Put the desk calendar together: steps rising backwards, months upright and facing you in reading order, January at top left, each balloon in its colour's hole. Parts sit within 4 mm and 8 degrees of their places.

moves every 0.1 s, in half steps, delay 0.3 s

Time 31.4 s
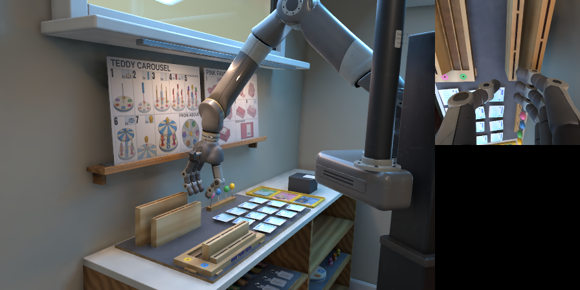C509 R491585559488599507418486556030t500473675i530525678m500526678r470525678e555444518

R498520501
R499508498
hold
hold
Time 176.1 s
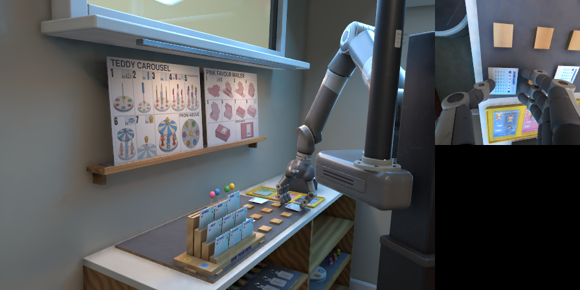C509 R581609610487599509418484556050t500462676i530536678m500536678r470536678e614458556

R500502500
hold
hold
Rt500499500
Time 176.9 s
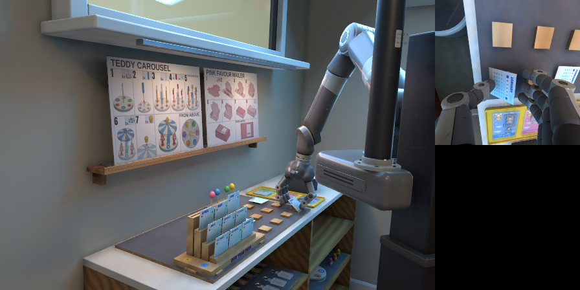C509 R581610610487599509418485556051t500462676i530536678m500536678r470536678e613458557

R507500497501500502500i500488500m500488500r500488500
R505500496502500504500t500504500i500500499m500500499r500500499
R504500494t500508499i500500499m500500499r500500499
R507500495503500501500t500510498i500499499m500500499r500499499
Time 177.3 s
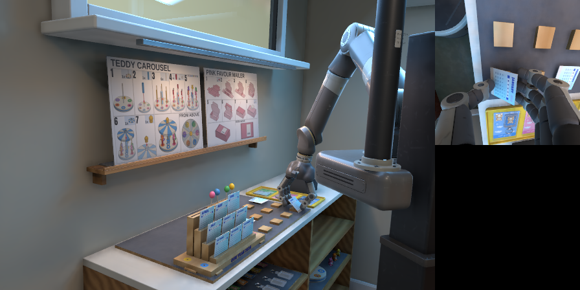C509 R582610610486599509418484556039t500461676i530524678m500524678r470524678e615458557

R507500497503500503500t500505500i500496500m500497500r500496500
R507500497t500510501i500497501m500497501
R507500495501500502500t500510501i500497501m500497501r500497501
R505498496501500502500t500510501i500496501m500496501r500496501
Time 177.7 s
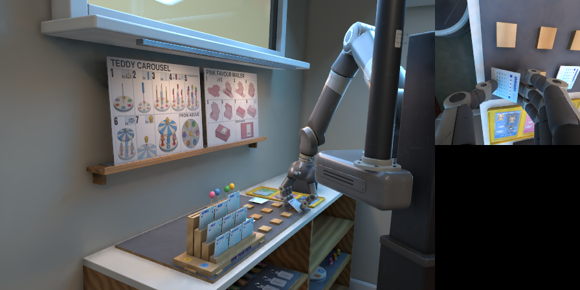C509 R583611608484598511419481555030t500469675i530522677m500523677r470522677e618458556

R507496495500500500500t500499500i500496500m500495500r500496500
R507492497499500498500t500501499i500499499m500499499r500500499
R508484494497500497500t500506498i500496499m500496499r500497499
R511478491497500497500r500497499
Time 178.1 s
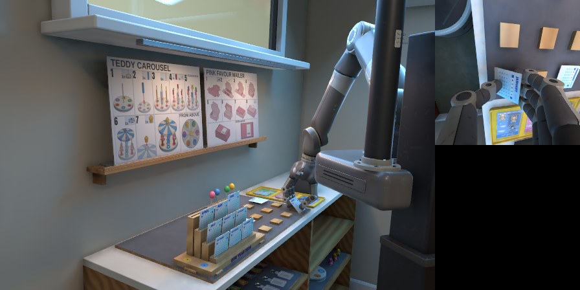C509 R584610607484598511419480555018t500478676i530518678m500519678r470518678e619457555

R515478489498500496500t500502500i500498500m500498500r500498500
R515480489498500496500t500503501i500496501m500496501r500497501
R513482490r500497501
R512486493t500503500i500495500m500496500r500496500
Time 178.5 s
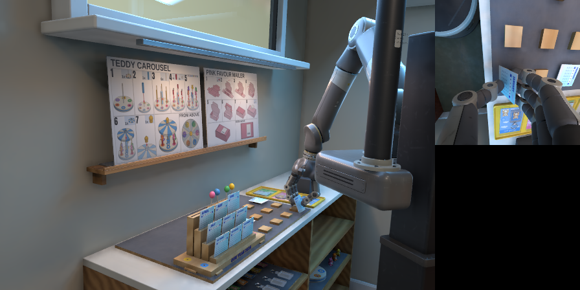C509 R587606606486599510419483556011t500482675i530515678m500515677r470516677e619453553

R509490496t500504500i500494500m500494500r500495500
R506494498t500504500i500495500m500494500r500495500
Rt500504500r500495500
R500498500t500504501
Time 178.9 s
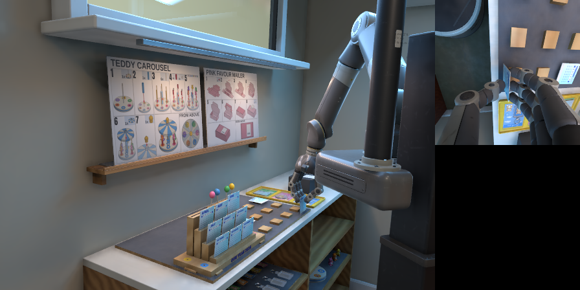C509 R590603604487599509418484556004t500484676i530510678m500511678r470512678e621451550

R498494501t500502499i500498499m500498499r500499499
R498488501t500504497i500496498m500497498r500499499
R500480500499500498500t500507496i500495497m500495497r500497498
R500476500i500496498m500496498
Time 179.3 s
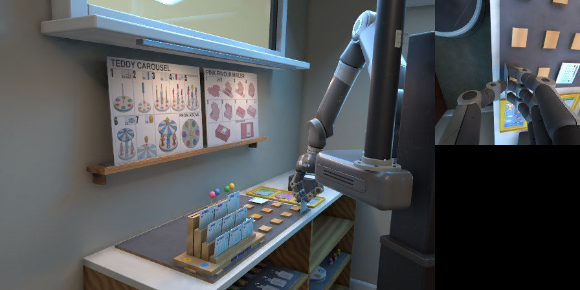C509 R590602604487599509419484556000t500486677i530508679m500508679r470508678e621450550

R499484498
hold
Ri500497499
hold
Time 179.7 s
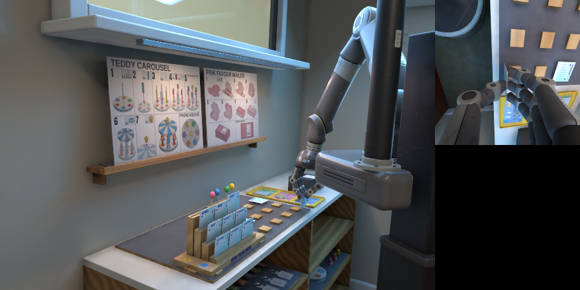C509 R590598604487599509418485556000t500487675i530506677m500507678r470508678e621447548

R500498500
R493486494
R480472485
R458468464
R437470445501500497500
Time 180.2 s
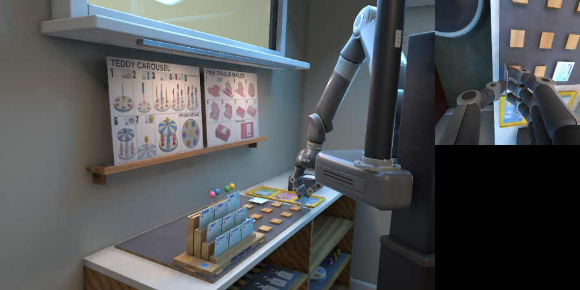C509 R589597603487599509418485556000t500487675i530507678m500507678r470508678e620446547

R424470435
R418470433501502497500
R419470435
R419468435499500498500
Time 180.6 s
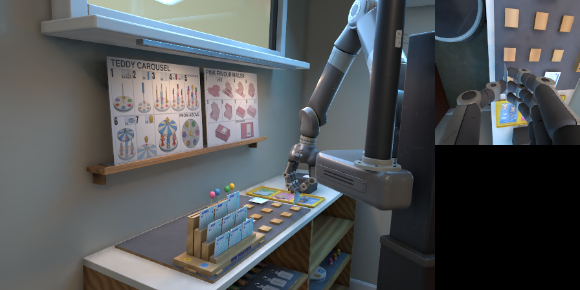C509 R576590593488599510418485556000t500487675i530507678m500507678r470508678e611438539

R420468432501500497500
R420470432501500497500
R420470432499500498500
R419470435499502498500
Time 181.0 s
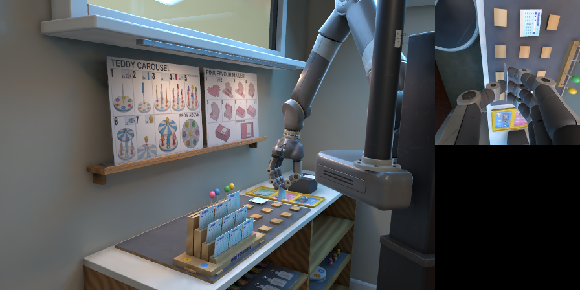C509 R558583578490599511419486556000t500487675i530507678m500507678r470508678e597431528

R421470434501502497500
R420470432501500497500
R420470432
R422472431499500498500
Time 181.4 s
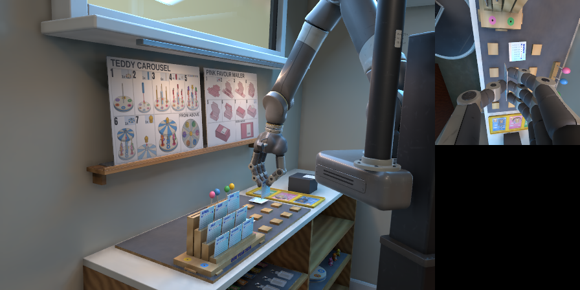C509 R541576563492599512419487557000t500487675i530507678m500507678r470508678e587427516

R424478426
R424482422499500498500
R428486420
R433492416500500500500
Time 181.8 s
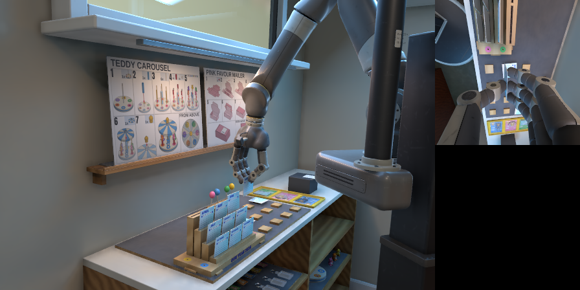C509 R523570547494599512419488557000t500487675i530507678m500507678r470508678e580425506

R436496412
R439498411
R439500411
R439500411
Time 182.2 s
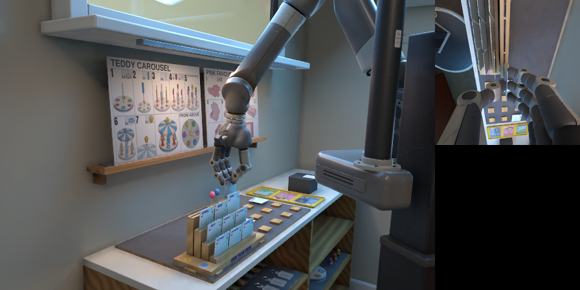C509 R508568529495599512419488557000t500487675i530507678m500507678r470508678e574425499

R441500414
R446502421
R460506439
R474508461500500500500
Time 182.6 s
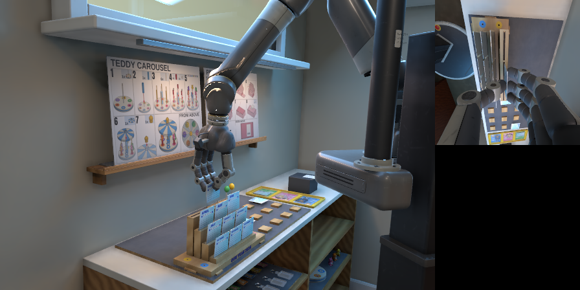C509 R495568509495599513419488557000t500487675i530507678m500507678r470508678e566427493

R488506481
R495504493
hold
hold
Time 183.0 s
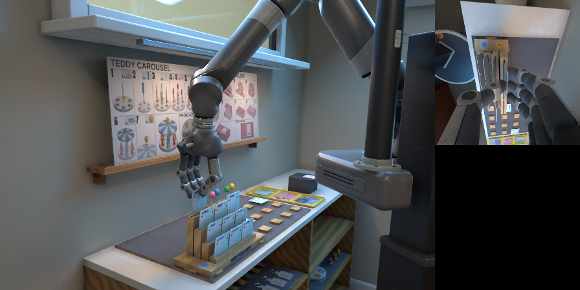C509 R488569499495599513419489557000t500487675i530507678m500507678r470508678e560430489

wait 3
R499500498502500499500
R500502496506500498500
R500504496506500498500
R499506498504498498500
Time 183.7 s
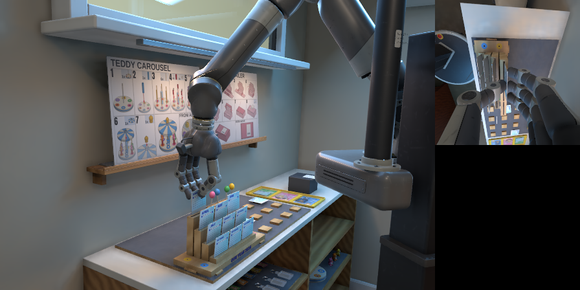C509 R488570499495599513419488557000t500487675i530507678m500507678r470508678e560430489

R499506498
R499506498
R498504496
R498502496
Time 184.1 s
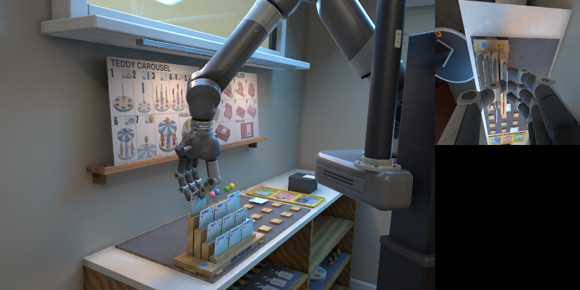C509 R488571499496599516418488556000t500487675i530507678m500507678r470508678e558431488

R499504498498500501500
R502506504493500503500
R505508507490500507500
R506506508489500509500
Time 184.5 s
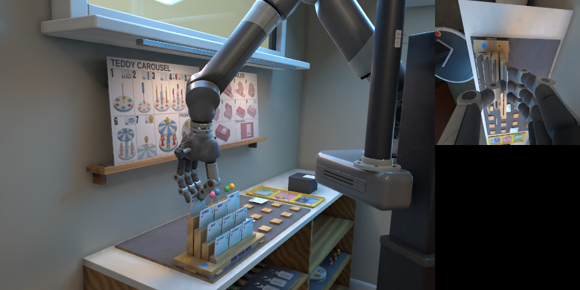C509 R487571498496599516418488556000t500487675i530507678m500507678r470508678e558431488

R506506508490500507500
R504504505493500505500
hold
hold
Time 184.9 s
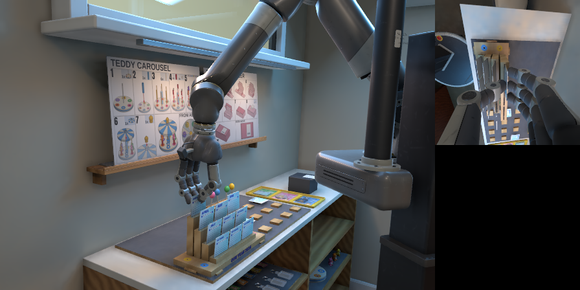C509 R488573499491599509419488557000t500487675i530507678m500507678r470508677e560431493

hold
Ri500498499m500497499
Rt500502499i500499500m500499500r500499500
R502498499t500499500i500501500m500501500r500501500
